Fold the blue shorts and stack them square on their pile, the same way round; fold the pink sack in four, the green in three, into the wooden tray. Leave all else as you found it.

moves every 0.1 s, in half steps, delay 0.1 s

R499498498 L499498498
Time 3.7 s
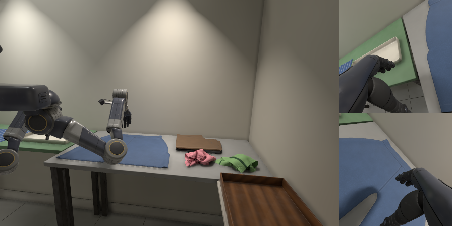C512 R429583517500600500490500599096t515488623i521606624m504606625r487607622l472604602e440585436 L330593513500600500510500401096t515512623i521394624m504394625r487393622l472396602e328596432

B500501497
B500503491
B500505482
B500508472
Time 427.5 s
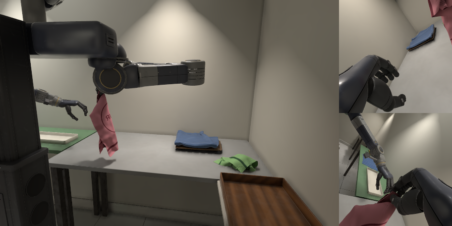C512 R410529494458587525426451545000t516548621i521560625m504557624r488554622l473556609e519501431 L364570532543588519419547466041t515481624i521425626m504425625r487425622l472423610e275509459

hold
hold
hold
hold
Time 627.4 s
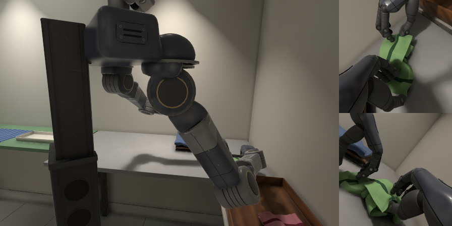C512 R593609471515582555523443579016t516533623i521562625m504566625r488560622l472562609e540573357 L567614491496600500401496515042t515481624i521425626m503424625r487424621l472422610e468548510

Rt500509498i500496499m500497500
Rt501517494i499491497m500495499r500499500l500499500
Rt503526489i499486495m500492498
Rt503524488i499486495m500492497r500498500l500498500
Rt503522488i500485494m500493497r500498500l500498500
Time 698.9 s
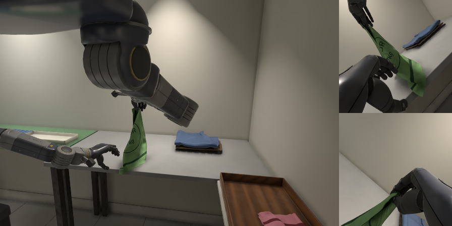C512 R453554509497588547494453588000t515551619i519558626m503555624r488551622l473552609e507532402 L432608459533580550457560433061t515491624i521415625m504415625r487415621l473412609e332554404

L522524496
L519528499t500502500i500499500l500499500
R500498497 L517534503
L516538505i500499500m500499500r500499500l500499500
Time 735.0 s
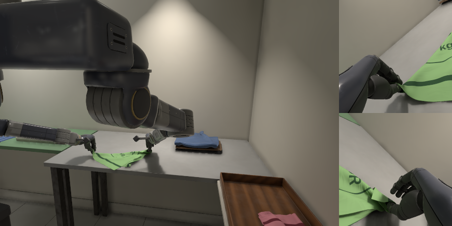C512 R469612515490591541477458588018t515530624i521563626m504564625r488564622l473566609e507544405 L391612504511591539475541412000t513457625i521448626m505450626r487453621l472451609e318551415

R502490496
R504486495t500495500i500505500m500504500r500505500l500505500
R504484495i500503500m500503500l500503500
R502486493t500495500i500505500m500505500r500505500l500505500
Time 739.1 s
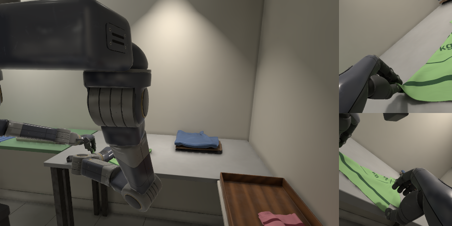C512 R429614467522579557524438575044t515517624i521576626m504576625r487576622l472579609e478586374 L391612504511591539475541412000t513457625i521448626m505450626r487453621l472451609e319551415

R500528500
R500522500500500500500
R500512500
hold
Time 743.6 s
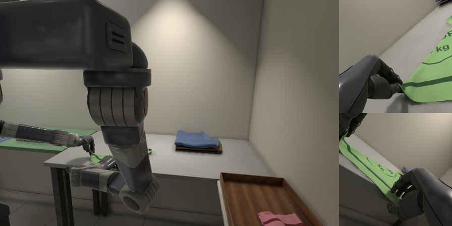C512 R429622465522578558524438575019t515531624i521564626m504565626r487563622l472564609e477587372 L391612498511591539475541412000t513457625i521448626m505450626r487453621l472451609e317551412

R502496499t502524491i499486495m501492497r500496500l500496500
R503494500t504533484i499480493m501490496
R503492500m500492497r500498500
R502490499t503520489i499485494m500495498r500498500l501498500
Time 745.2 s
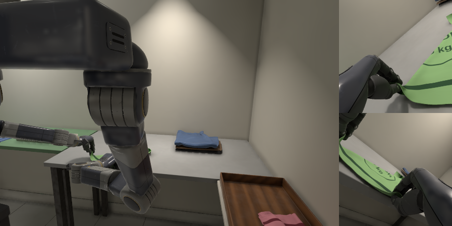C512 R430619466522579558524438575000t515547620i517557625m504553623r487552622l472554609e478587372 L391612498511592539475540412000t513457625i521448626m505450626r487453621l472451609e317551412

Rr500499500
Rt501525486m500494497l500499500
Rr500499500l500499500
Ri493480491r500499500l500499500 L503498498
Rt500526485l500499500
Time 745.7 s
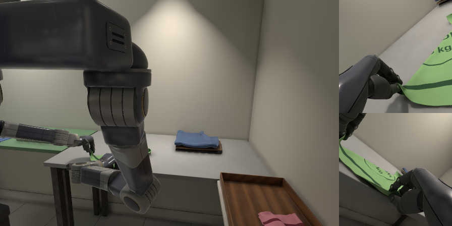C512 R430619466522579558524438575000t520548621i526556625m504550623r487551622l472552609e478587372 L391612498511592539475540412000t513457625i521448626m505450626r487453621l472451609e317551413

Rr500499500
Ri494479491m501495498 L500498497
hold
R506492498i495478490l500499500 L503496498
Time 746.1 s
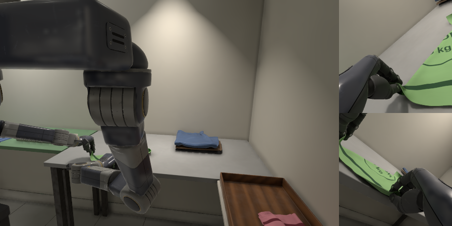C512 R430619466522579558524438575000t517549621i522557626m504549623r487550622l472552609e478587372 L391612498511592539475540412000t513457625i521448626m505450626r487453621l472451609e317551412

R513484501498500501500i497477490 L506490495
R520476500497498502500r500499500 L512484493500502500500
R526470501496496505500 L516480491500504500500
R531462502496496505500 L520476490500506500500
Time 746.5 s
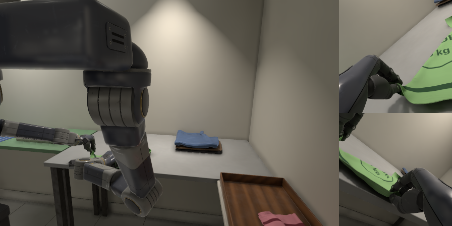C512 R433615466520580556524441577000t519548621i524557626m505549623r487549622l472551609e480588368 L393610497511592538474540412000t513457625i521448626m505450626r487453621l472451609e317550414

R537456503495494504500 L522472489498506501500e501470522
R541456502494494502500 L525470487498506501500e503468525
R542456504494492505500 L528470487497506500500e504472522
R542458504494492505500 L528470487497506500500e505474521
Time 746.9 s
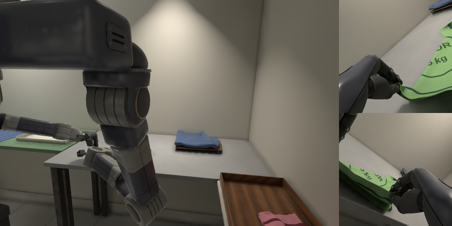C512 R441606467515584553522445581000t519548621i524556626m505549623r487549622l472551609e483590362 L399604495513592536470539413000t513457625i521448626m505450626r487453621l472451609e317544418

R543458501494492502500 L529468486498508501500e505472521
R544460500494490502500 L531468485498508501500e507474520
R544460500492490503500 L531468485500508500500e507470520
R546460501491490501500e521494502 L533468484500510500500
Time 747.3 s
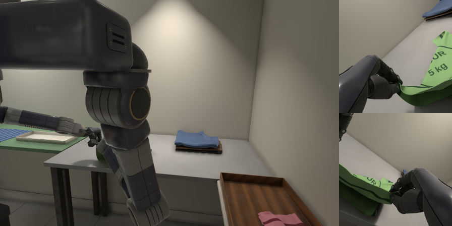C512 R451597468509587549517450585000t518548621i524556626m505550623r487549622l472551609e485590358 L405597492515593535465538414000t513457625i521448626m505450626r487453621l472451609e318537422

R546462501493490500500t502526484e526494508 L534468482498510501500
R546464499493488500500 L534466482498510501500
R548464497491486501500 L536466481498510501500
R548464497491486501500 L537466480498510501500
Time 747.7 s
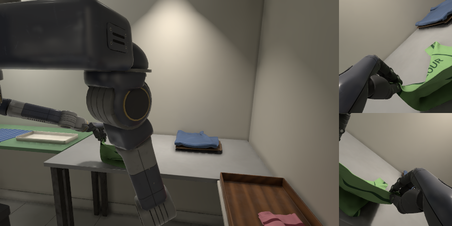C512 R460589468504589544509455589000t518548621i524556626m505550623r487549622l472551609e490589359 L412590489516593533458536417000t513457625i521448626m505450626r487453621l472451609e320530426

R549464499491484501500 L541466478498512501500
R549466499490484500500 L541464478498514501500
R549468496490484500500 L541464478498514501500e524460522
R542472497493484500500 L537468480499512498500i497523489e524464519
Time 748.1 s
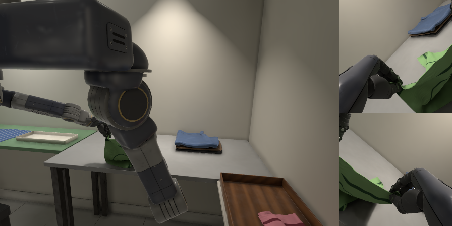C512 R471582468500592538499462592000t518548621i524556626m505550624r487549622l472551609e499585362 L421583484518594530449535421000t513457625i521449626m505450626r487453621l472451609e324523431

R535476497493486500500 L533474484499510498500e515472514
R528482497494490499500 L522480486500506500500
R518488497497494500500 L516486488500504500500
R508494497 L508492494500504500500
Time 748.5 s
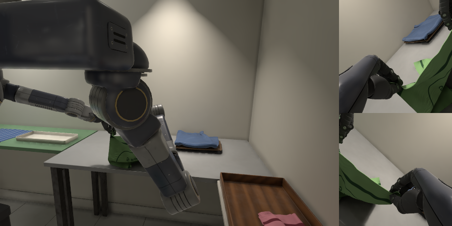C512 R477578468497594535491465593000t518548621i524556626m505550624r487549622l472551609e505581364 L427578481520594528446535424000t513457624i522449626m505450626r487453621l472451609e327518433

hold
hold
hold
hold
hold
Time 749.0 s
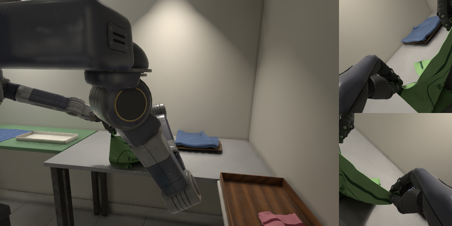C512 R477578468497594534491465593000t518548621i524556626m505550624r487549622l472551609e506581364 L427578481521594528445535424000t513457624i522449626m505450626r487453621l472451609e327518433

R499500498 L499500498
hold
R499500498
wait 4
R500494497 L500494497
R500486497e508482504 L500484497e504484502
R499474498e507470502 L499474498e504472502
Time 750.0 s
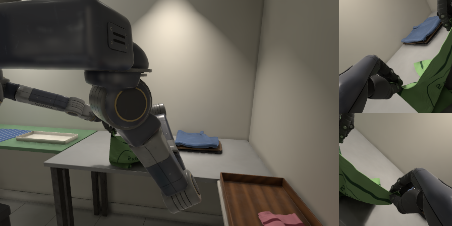C512 R477576468497594534491465593000t518548621i524556626m505550624r487549622l472551609e506580364 L427576482521594528445535424000t513457624i522449626m505450626r487453621l472451609e327517433

R500466497e501462502 L498466497e504464502
R500458497e501458504 L498458497e501460502
R500450497e503454508 L500450497e504454502
R499448498e504454509 L502448499e504450502
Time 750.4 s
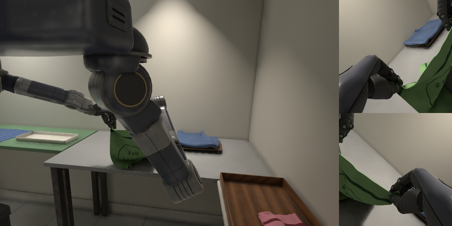C512 R477568468497594534491465593000t518548621i524556626m505550624r487549622l472551609e507571365 L427568481521594528445535424000t513457624i522449626m505450626r487453621l472451609e327507433

R499454498e502456506 L500454497e504456502
R500458497e502458503 L500458497e501460502
R500462497e501460502 L499462498e501464502
R499460498e500460503 L499460498e501462502
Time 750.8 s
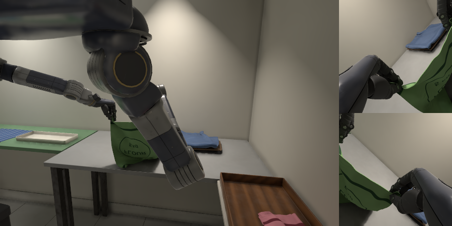C512 R477558468497594534491465593000t518548621i524556626m505550624r487549622l472551609e507562365 L427558481521594528445535424000t513457624i522449626m505450626r487453621l472451609e327498433

R499460498e500460503 L499460498e504462502
R500462497e501460502 L500462497e504462502
R500464497e500460500 L500462497e504464502
R500458497e500458503 L500458497e501462502
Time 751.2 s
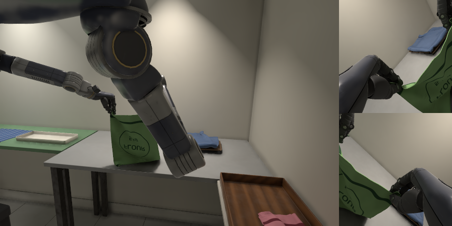C512 R477550468497594534491465593000t518548621i524556626m505550624r487549622l472551609e507554365 L427550481521594528445535424000t513457624i522449626m505450626r487453621l472451609e327489433

R500456497e501458504 L499456498e501458502
R499458498e502458503 L499460498e504460502
R499460498e501458502 L499460498e504460502
R500458497e501458502 L500458497e504460502
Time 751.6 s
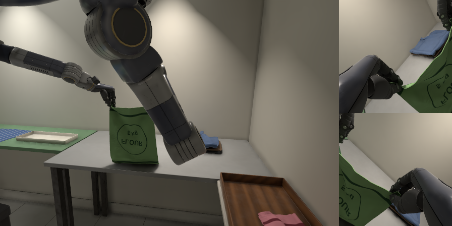C512 R477540468497594534491465593000t518548621i524556626m505550624r487549622l472551609e507545365 L427540482521594528445535424000t513457624i522449626m505450626r487453621l472451609e327480433

R500460497e501458502 L500458497e504460502
R500460497e501460502 L500460497e504462502
R500460497e500460503 L500460497e501462502
R500460497e500460503 L499462496e501464502
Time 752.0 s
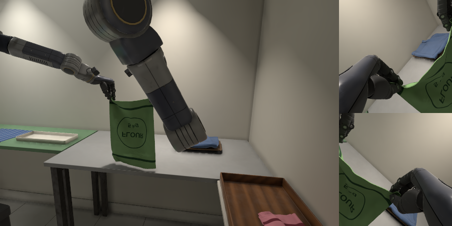C512 R477531468497594534491465593000t518548621i524556626m505550624r487549622l472551609e507536365 L427531482521594528445535424000t513457624i522449626m505450626r487453621l472451609e327472433

R499462498e501460502 L498462497e501462502
R499462498e501460502 L499460498e504462502
R500464497e500460500 L499462498e504464502
R500472497e496464495 L500472497e504472502
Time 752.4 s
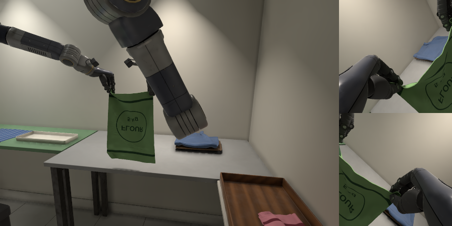C512 R477523468497594535491465593000t518548621i524556626m505550624r487549622l472551609e507527365 L427523482521594528445535424000t513457624i522449626m505450626r487453621l472451609e327463433

R500482497e496476498 L500484497
hold
hold
hold
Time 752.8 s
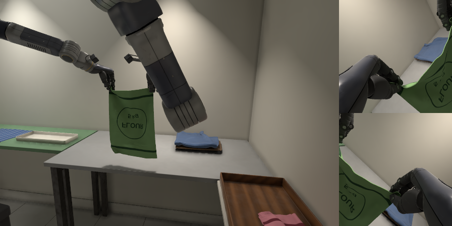C512 R477522468497594534491465593000t518548621i524556626m505550624r487549622l472551609e506525364 L427522482521594528445535424000t513457624i522449626m505450626r487453621l472451609e327462433

hold
hold
R499498496
hold
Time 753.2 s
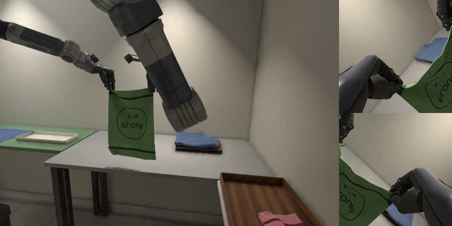C512 R477522468497594534491465593000t518548621i524556626m505550624r487549622l472551609e506525364 L427522482521594528445535424000t513457624i522449626m505450626r487453621l472451609e327462433

hold
hold
hold
hold
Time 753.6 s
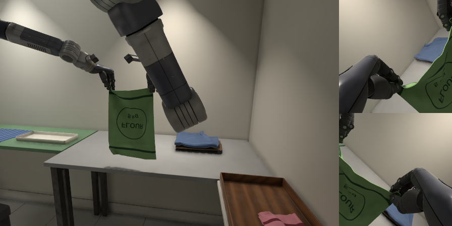C512 R477522468497594534491465593000t518548621i524556626m505550624r487549622l472551609e506525364 L427522482521594528445535424000t513457624i522449626m505450626r487453621l472451609e327462433

hold
hold
hold
Le498524497
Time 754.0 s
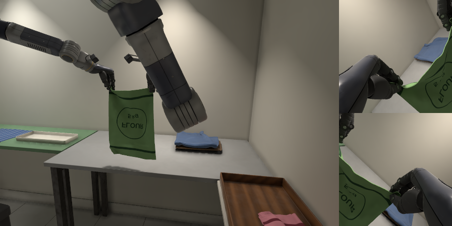C512 R477522468497594534491465593000t518548621i524556626m505550624r487549622l472551609e506525364 L427522482521594528445535424000t513457624i522449626m505450626r487453621l472451609e327461433

Le489558488
Le489584481
Le493588478
Le503584478
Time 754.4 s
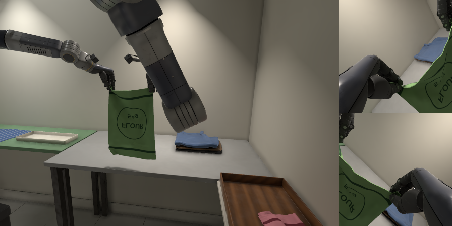C512 R477522468497594534491465593000t518548621i524556626m505550624r487549622l472551609e506525364 L427522482521594528445535424000t513457624i522449626m505450626r487453621l472451609e325477429

Le509582476
Le516586471
Le524586468
Le531582468
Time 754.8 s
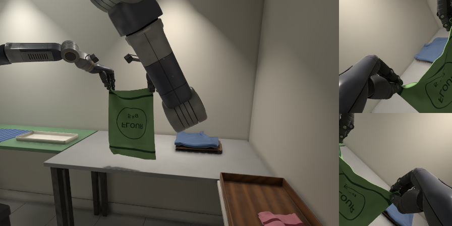C512 R477522468497594534491465593000t518548621i524556626m505550624r487549622l472551609e506525364 L427522482521594528445535424000t513457624i522449626m505450626r487453621l472451609e328496423

Le535578467
Le544574465
Le548568465
Le551562465
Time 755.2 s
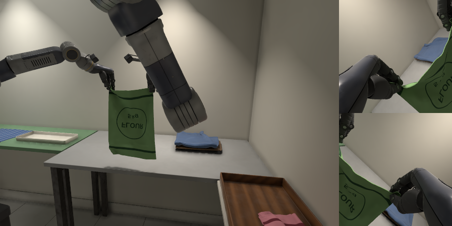C512 R477522468497594534491465593000t518548621i524556626m505550624r487549622l472551609e506525364 L427522482521594528445535424000t513457624i522449626m505450626r487453621l472451609e336512415

Le554554465
Le541534478
hold
hold
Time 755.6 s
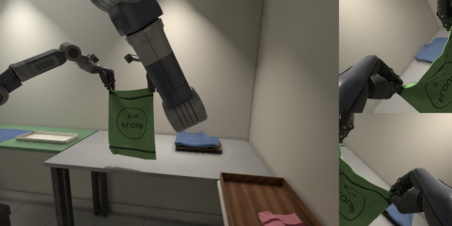C512 R477522468497594534491465593000t518548621i524556626m505550624r487549622l472551609e506525364 L427522481521594528445535424000t513457624i522449626m505450626r487453621l472451609e344520410

hold
hold
B500500499
B502502494
B504505487
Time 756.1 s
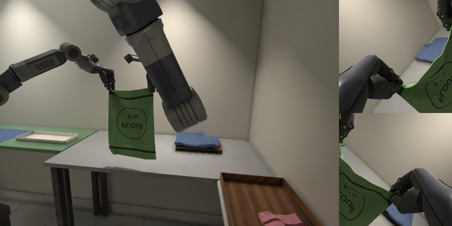C512 R478522468497594534491465593000t518548621i524556626m505550624r487549622l472551609e506525364 L428522482521594528445535424000t513457624i522449626m505450626r487453621l472451609e344520410

L499500498 B506507479
B507509472
B510511465
B512514459
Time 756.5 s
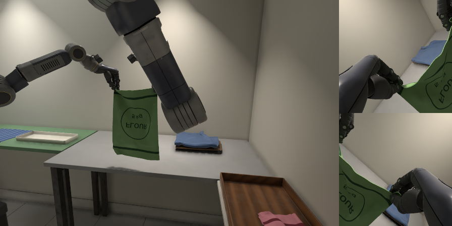C512 R484522467499594535498465594000t518548621i524556626m505550624r487549622l472551609e505525361 L435522484523594526439535429000t513457624i522450626m505450626r487453621l472451609e347520420

B514516453
B515517447
B517518441
B518520436
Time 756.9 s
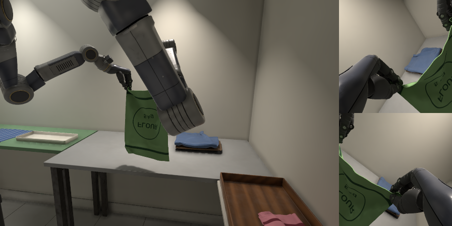C512 R497522463505594534512465593000t518548621i524556626m505550623r487549622l472551609e502525354 L452522487526594523429535438000t513457624i522450626m505450626r487453621l472451609e356520438

B520522432
B521523428
B522524424
Rm500495497 B523525422
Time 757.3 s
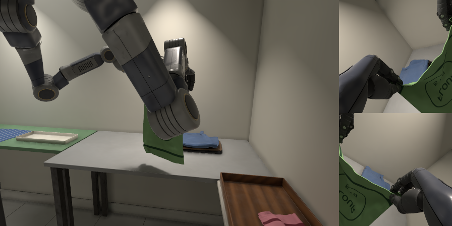C512 R515522454512594533531465588000t518548621i524556626m505549623r487549622l472551609e497525347 L476522488531594516418535455000t513457624i522450626m505450626r487453621l472451609e372520461

B524526420
B524526418
B524526417
B524526417
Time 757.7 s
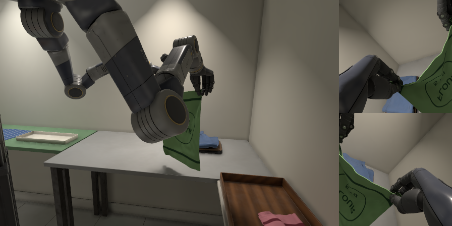C512 R533522440519594529552465578000t518549621i524556626m504549623r487549622l472551609e488525340 L503522482534594508409535476000t512456624i522450625m505449626r487453621l472451609e396520481

B524525418
B524525419
B524525420
B523525422
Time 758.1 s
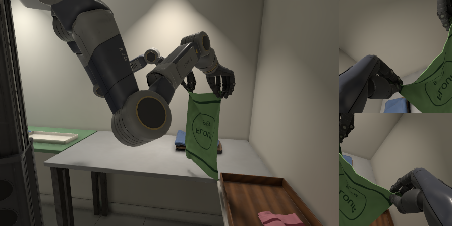C512 R547522421526594523570465563000t518549621i524556626m504549623r487549622l472551609e479525335 L528522469535594500406535500000t512456624i522451625m505449627r487453621l472451609e425520495

B521524426
B520522430
B519521434
B518520438
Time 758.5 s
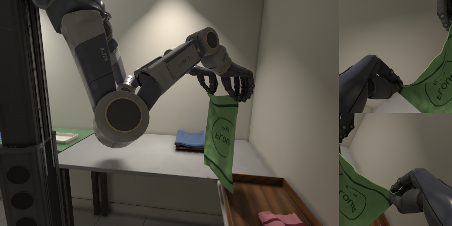C512 R555522402530594516582465545000t518549621i524556626m504548623r487549622l472551609e470525333 L548522453534594492409535521000t512456624i522452625m505449627r487453621l472451609e452520501

B516518443
B515516449
B513514456
B511513462
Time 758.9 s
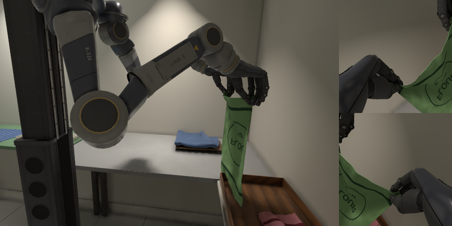C512 R558522386533594511589465531000t518549621i524556626m504548623r487549622l472551609e463525333 L559522438532594486413535536000t512456624i522452625m505449627r487453621l472451609e472520502

B508511468
B507508475
B505505483
B503503490
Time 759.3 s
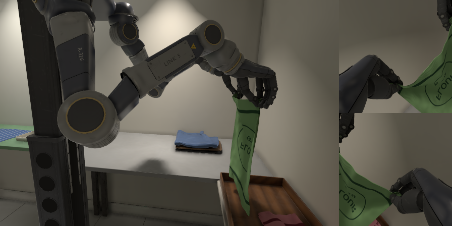C512 R558522378534594508591465523000t518549621i524556626m504548623r487549622l472551609e460525334 L565522429531594484417535543000t512456624i522452625m505449627r487453621l472451609e482520501

hold
hold
hold
hold
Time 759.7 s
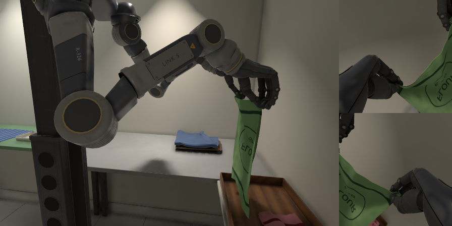C512 R558522376534594508591465522000t518549621i524556626m504548623r487549622l472551609e460525334 L565522428531594483417535544000t512456624i522452625m505449627r487453621l472451609e482520500

hold
hold
hold
hold
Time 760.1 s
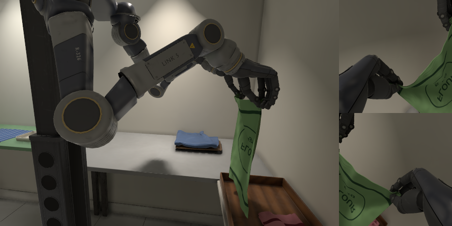C512 R559522376534594508591465522000t518549621i524556626m504548623r487549622l472551609e460525333 L565522428531594483417535544000t512456624i522452625m505449627r487453621l472451609e482520500

hold
hold
hold
hold
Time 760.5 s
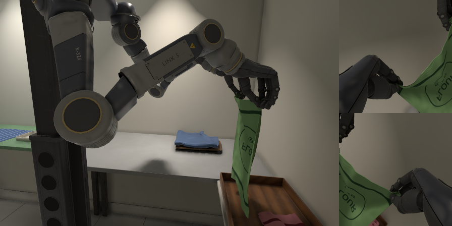C512 R558522376534594508591465522000t518549621i524556626m504548623r487549622l472551609e460525333 L565522428531594483417535544000t512456624i522452625m505449627r487453621l472451609e482520501

hold
R497502500 L497502500
R497512500e502512499 L497512500e502512499
R497528500e503528498 L498528501e503528500
